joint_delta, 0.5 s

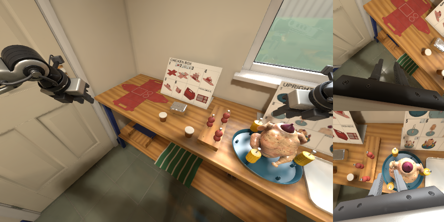R joints 54 76 -43 117 -113 83 44, 466 -369 282, 50 -7 -87, -14 -99 0, 30. L joints 74 80 -66 117 -110 77 45, 464 373 284, 50 7 -86, 14 -99 0, 30. Torso joints 476. Base. Head 6 41. Camera 124 9 557, 75 8 -66, 11 -99 0

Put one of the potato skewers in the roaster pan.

R498505501501503497498500 L500496500498499501501500 B500500530
